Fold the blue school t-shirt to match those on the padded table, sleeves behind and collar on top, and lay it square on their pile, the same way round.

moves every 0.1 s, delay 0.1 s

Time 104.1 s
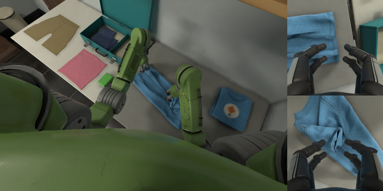C569 R545660306507600502400507503046t518470647i518531646m482531647r482469646e549625232 L493665361498600507443493582042t518529647i518471647m482471647r482529646e465618287

R503500506499505505500 L499500500496491498500
R502500505499504504500 L499500500496493498500
L499499500498496499500
R500499500
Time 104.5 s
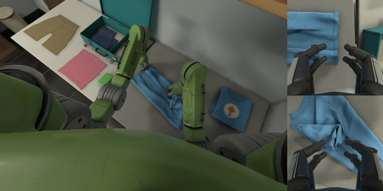C569 R546660308500600500400500509046t518470647i518531646m482531647r482469646e548625236 L493665361500600500434500575042t518529647i518471647m482471647r482529646e465617290

hold
R500499499500500500500
L500500499
hold
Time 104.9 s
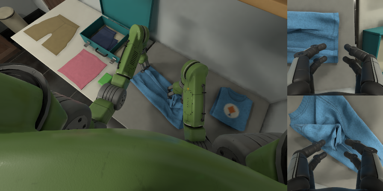C569 R546660309500600500400500509046t518470647i518531646m482531647r482469646e548625236 L493665361500600500433500575042t518529647i518471647m482471647r482529646e465617291

R499500499
R499502498
R498505497
R498508496
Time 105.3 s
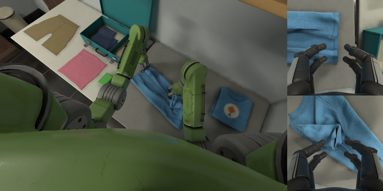C569 R546661308500600500400500509046t518470647i518531646m482531647r482469646e548625236 L493666361500600500434500575042t518529647i518471647m482471647r482529646e465617291

R498510496e500504496
R498511497e500501495
R498513497e500502495
R498515497e500504495
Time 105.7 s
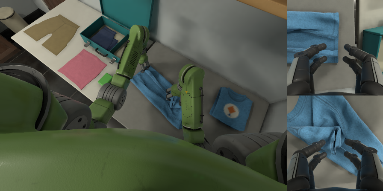C569 R545666307500600500400500509046t518470647i518531646m482531647r482469646e549627234 L493666361500600500434500575042t518529647i518471647m482471647r482529646e465617291

R499516497e500508496 Le500500501
R499516498
R499515498
R499514499
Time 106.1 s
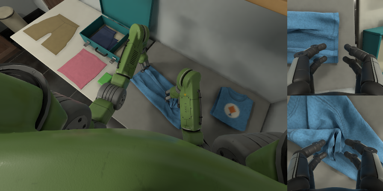C569 R544671306500600500400500509046t518470647i518531646m482531647r482469646e549629232 L493665361500600500434500575042t518529647i518471647m482471647r482529646e465616291

R500512499
R500506499
hold
R500500499
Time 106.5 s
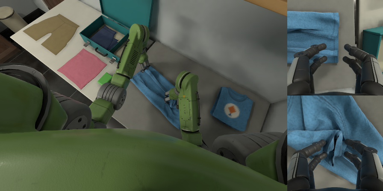C569 R544676306500600500400500509046t518470647i518531646m482531647r482469646e549631231 L493665361500600500434500575042t518529647i518471647m482471647r482529646e465616291

hold
Rt500503500i500497500m500497500r500502500
Rt500505500i500495500m500495500r500504500
Rt500505500
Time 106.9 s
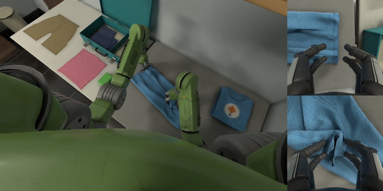C569 R544676306500600500400500509043t518471647i518530647m482530647r482470646e549631231 L493665361500600500434500575042t518529647i518471647m482471647r482529646e465616291

Rt500505500i500495500m500495500r500504500
Rt500505500i500495500m500495500r500504500
Rt500505500i500495500m500495500r500504500
Rt500505500i500495500m500495500r500504500
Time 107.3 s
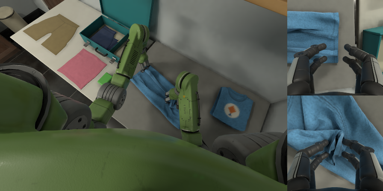C569 R544676306500600500400500509030t518477647i518524646m482524647r482475646e549631231 L493665361500600500434500575042t518529647i518471647m482471647r482529646e465616291

Rt500505500i500495500m500495500r500504500
Rt500505500i500495500m500495500r500504500
Rt500505500i500495500m500495500r500504500
Rt500505500i500495500m500495500r500504500
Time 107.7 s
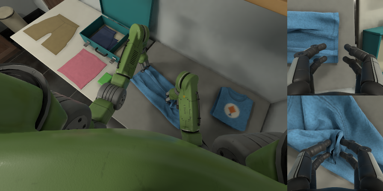C569 R544676306500600500400500509019t518484647i518518646m482518647r482479646e549631231 L493665361500600500434500575042t518529647i518471647m482471647r482529646e465616291

Rt500505500i500495500m500495500r500504500
Rt500505500i500495500m500495500r500504500
Rt500505500i500495500m500495500r500504500
Rt500505500i500495500m500495500r500504500
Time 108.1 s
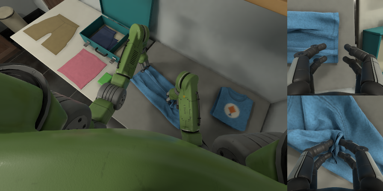C569 R544676306500600500400500509007t518490647i518513647m482513647r482484646e549631231 L493665361500600500434500575042t518529647i518471647m482471647r482529646e465616291

Rt500505500i500495500m500495500r500504500
Rt500505500i500495500m500495500r500504500
Rt500506499i500494499m500494499r500504500
Rt500507499i500493499m500494500r500505500
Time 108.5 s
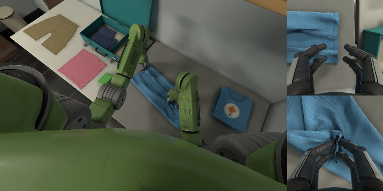C569 R544676306500600500400500509001t518493648i518510648m482508647r482488647e549631231 L493665361500600500434500575042t518529647i518471647m482471647r482529646e465616291

Rt500503499i500497499m500494500r500505500
Rm500493499r500506499
Rr500507499
Rm500495498r500506498
Rt500513494i500482492m500482491r500517492
Rt500522488i500469483m500469481r500530483
Rt500529482i500461474m500460471r500539474
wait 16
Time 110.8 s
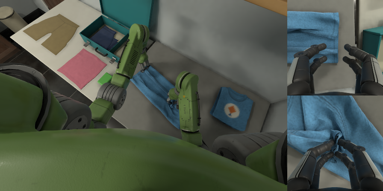C569 R544676306500600500400500509000t518494648i518510647m482505648r482489648e549631231 L493665361500600500434500575042t518529647i518471647m482471647r482529646e465616291

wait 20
R499498498501499498500
R498497497502498496500
R497496497502498494500
R497496496503498493500
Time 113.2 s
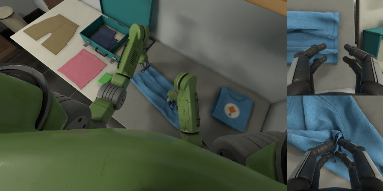C569 R544675306504600502400504507000t518494648i518510647m482505648r482489648e549631230 L493665361500600500434500575042t518529647i518471647m482471647r482529646e465616291

R496496495503497493500
R496496495503497493500
R496495495504497492500
R496496494504496491500
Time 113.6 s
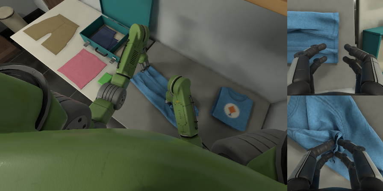C569 R543673305514599507401514504000t518494648i518509647m482505648r482489648e550631228 L493665361500600500434500575042t518529647i518471647m482471647r482529646e465616291

R496497494504496491500
R496497494504496490500m500462472
R496498494504496490500
R495499494504496490500
